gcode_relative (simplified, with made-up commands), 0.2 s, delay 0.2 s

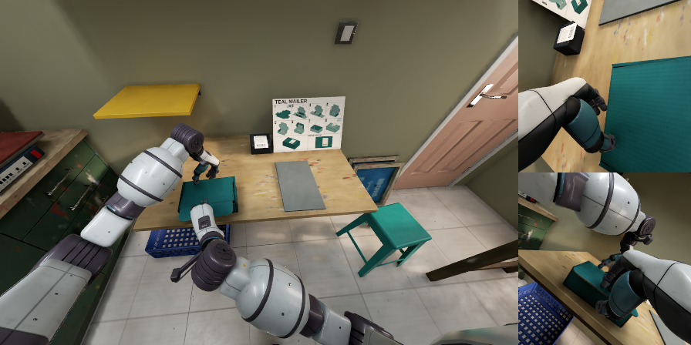R 494 169 902, 48 13 -87, 83 24 50, 31, tips 22 33 153, 30 83 155, 6 84 155. L 715 212 884, -15 41 -90, -69 60 40, 60, tips 22 -18 153, 30 -98 155, 6 -98 154. Base. Head -4 47. Camera 168 -6 1489, 68 -5 -73, -7 -100 0

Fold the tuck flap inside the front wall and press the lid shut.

T1 G91 G1 X-5.0 Y0.7 Z-18.9 A0.0 B0.0 C0.0 S29.8
